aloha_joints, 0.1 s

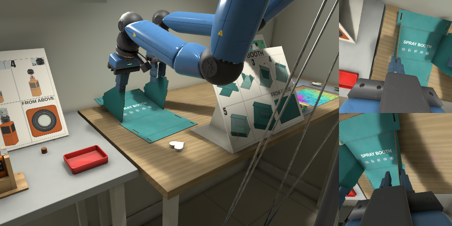R joints -27 37 56 6 -90 27, 585 62 130, 0 11 -99, -1 -99 -11, 28. L joints 5 8 100 2 -87 -5, 557 248 141, 36 0 -93, -1 -100 0, 2. Torso joints 778. Base. Camera -185 698 410, 68 -62 -39, -67 -74 2
[0.083, 0.132, 1.750, 0.031, -1.512, -0.088, 0.02, -0.464, 0.639, 0.980, 0.098, -1.569, 0.478, 0.30, 0.778, 0.000, 0.000, 0.000]

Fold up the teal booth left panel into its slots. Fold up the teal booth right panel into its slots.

[0.100, -0.009, 1.852, 0.055, -1.319, -0.107, 0.00, -0.460, 0.641, 0.979, 0.101, -1.569, 0.475, 0.25, 0.777, 0.000, 0.000, 0.000]
